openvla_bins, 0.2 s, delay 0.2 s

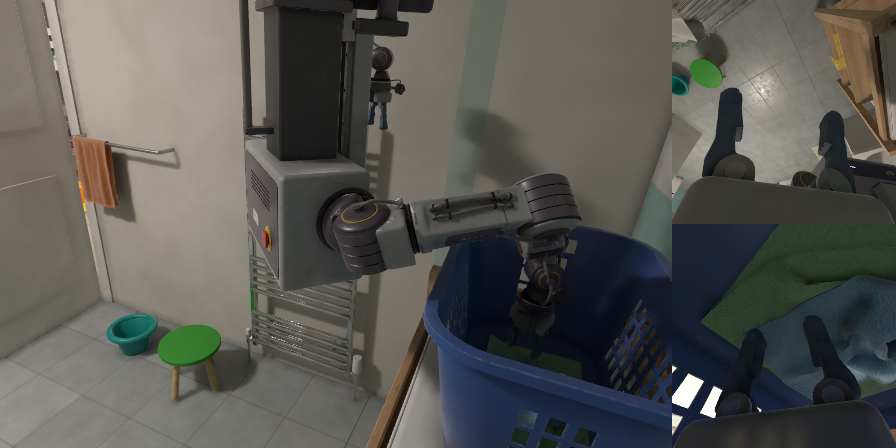R 401 259 884, -5 92 39, 67 32 -67, 35. L 121 -300 1232, -4 92 39, 37 37 -85, 72. Base. Camera 1517, 4 -92 -39

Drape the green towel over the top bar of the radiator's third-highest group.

134 125 132 129 107 118 126 128 128 128 128 128 128 255 128 128 128
